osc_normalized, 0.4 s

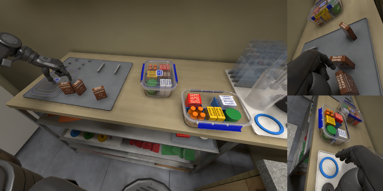R 459 -478 1022, 0 0 -100, 26 97 0, 96, tips 15 -12 123, 21 106 124, 4 106 125, -13 107 122, -28 104 102. L 411 595 950, 0 0 -100, -57 82 0, 41, tips 15 -8 124, 15 -85 126, 6 -43 74, -10 -40 66, -21 -39 60. Base. Head 19 43. Camera 109 28 1336, 63 24 -74, 33 -94 -3

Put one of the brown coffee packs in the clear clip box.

[0.000, 0.000, 0.000, 0.000, 0.000, 0.000, -1.00, 0.000, 0.000, 0.000, 0.000, 0.000, 0.000, 0.000, 0.000, 0.000, 0.000, 0.000, 0.000, 0.000, 0.000, 0.000, 0.008, -0.010, -0.065, 0.000, 0.000, 0.000, 0.14, 0.000, 0.000, 0.000, 0.000, 0.000, 0.000, 0.000, 0.000, 0.000, 0.000, 0.000, 0.000, 0.000, 0.000, 0.000, 0.000, 0.000, 0.000, 0.000, 0.000]
